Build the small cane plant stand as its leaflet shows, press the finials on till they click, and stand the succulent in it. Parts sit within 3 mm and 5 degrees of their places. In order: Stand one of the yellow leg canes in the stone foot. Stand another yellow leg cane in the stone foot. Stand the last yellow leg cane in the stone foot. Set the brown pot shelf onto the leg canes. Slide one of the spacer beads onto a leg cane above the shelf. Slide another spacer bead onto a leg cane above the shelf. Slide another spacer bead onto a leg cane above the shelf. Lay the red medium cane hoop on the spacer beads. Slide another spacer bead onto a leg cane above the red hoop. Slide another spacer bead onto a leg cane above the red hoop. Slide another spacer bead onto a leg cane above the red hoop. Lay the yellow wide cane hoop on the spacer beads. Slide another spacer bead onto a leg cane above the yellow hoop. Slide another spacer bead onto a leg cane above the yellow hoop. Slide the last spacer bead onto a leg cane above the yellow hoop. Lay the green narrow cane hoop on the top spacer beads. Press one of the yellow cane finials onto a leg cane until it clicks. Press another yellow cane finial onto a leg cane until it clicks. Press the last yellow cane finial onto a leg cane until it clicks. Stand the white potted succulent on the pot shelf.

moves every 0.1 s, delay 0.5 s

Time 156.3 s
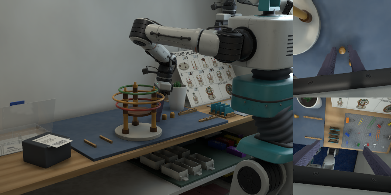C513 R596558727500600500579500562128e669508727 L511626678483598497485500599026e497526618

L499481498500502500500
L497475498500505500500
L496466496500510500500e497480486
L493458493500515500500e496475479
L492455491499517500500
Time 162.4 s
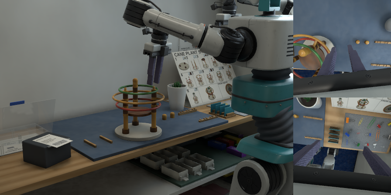C513 R596558727500600500579500562128e669508727 L509587673488599509564501577034e492508595

L511529512
L507518507500501499500
L503508503
L501502501
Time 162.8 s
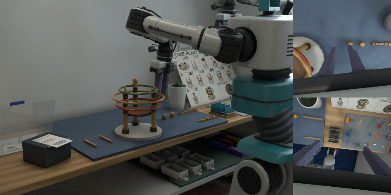C513 R596558727500600500579500562128e669508727 L516606680491599507565501576034e494516608

hold
hold
L500506500
L500513500
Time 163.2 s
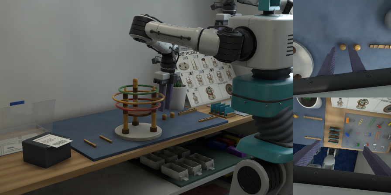C513 R596558727500600500579500562128e669508727 L521617685493600505566501575034e497523617

L500516500
L499515501
L500513501
L500510500
L500506500
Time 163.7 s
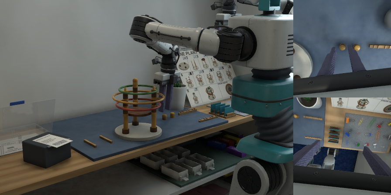C513 R596558727500600500579500562128e669508727 L521619685494600506566500575034e497524617

L500502500
hold
L500500500500500500466
hold
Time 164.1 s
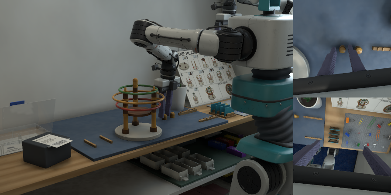C513 R596558727500600500579500562128e669508727 L521625685494600505566500575034e497527619

L500500500
hold
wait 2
L500499500
L500493500
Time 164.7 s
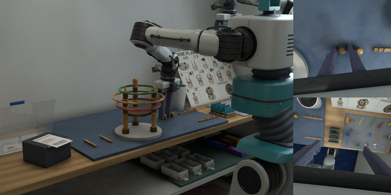C513 R596558727500600500579500562128e669508727 L521627685494600506566500575034e497528619

L500485498
L500479494
L500473488500501500500
L501465480500502500500e493476477
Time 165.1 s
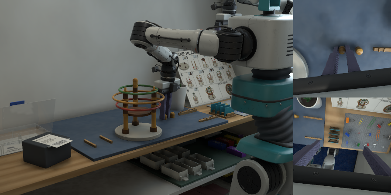C513 R596558727500600500579500562128e669508727 L521627685494600505566500575020e497528619

L501459474500502500500
L500456471499502500500
L499456471499503500500
L498457470499503499500
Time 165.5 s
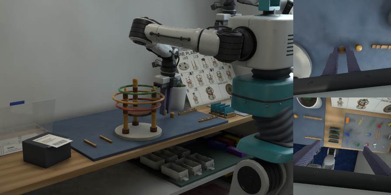C513 R596558727500600500579500562128e669508727 L521619683493600506566500575020e496525617

L497457469499502499500
L494458468499502500500e500485463
L490460466498502500500e501488461
L486464463498502500500e501495458
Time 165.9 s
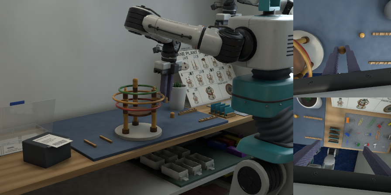C513 R596558727500600500579500562128e669508727 L521601672493600507569499572020e493515604

L482469461499502500500e501502455
L480476459499503500500e502509453
L482484458499503500500e504514456
L487492467499502500500
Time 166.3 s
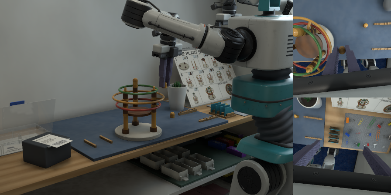C513 R596558727500600500579500562128e669508727 L518583658494600507572499570020e491508588

L492497478499502500500
L496499489
hold
L499500500499500500500
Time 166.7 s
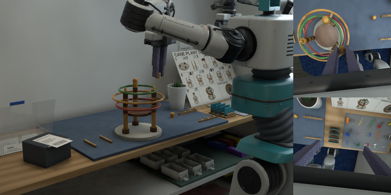C513 R596558727500600500579500562128e669508727 L511570641494600508574499567020e492509567

hold
L500501500
L500506500
L500512500
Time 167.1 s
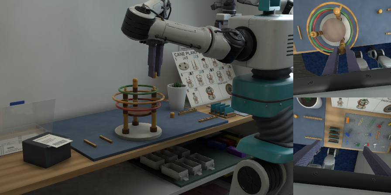C513 R596558727500600500579500562128e669508727 L507569633494600507576499565020e493514556

L500516500
L500517500
L500514500
L500510500
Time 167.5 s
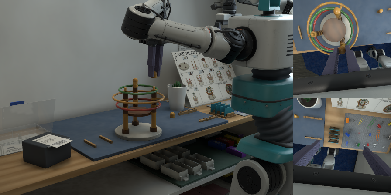C513 R596558727500600500579500562128e669508727 L507569633494600507576500565020e493514557

L500508500
L500508500
L500508500
L500507500
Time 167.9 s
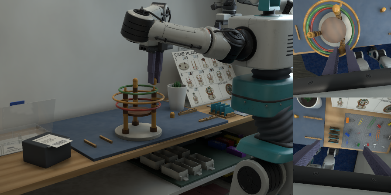C513 R596558727500600500579500562128e669508727 L507576633494600506576500565020e492516557

L500509499
L500510499
L500507499
L500504499
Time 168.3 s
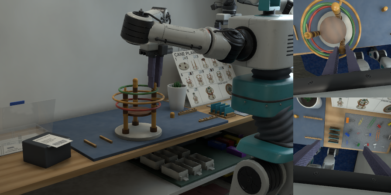C513 R596558727500600500579500562128e669508727 L507580633494600507576500565020e492517556

L500501499
L500499499
L500498499
hold
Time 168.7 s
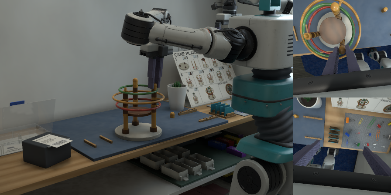C513 R596558727500600500579500562128e669508727 L507580634494600508576500565021e492518556

hold
hold
L500500500500500500514
hold
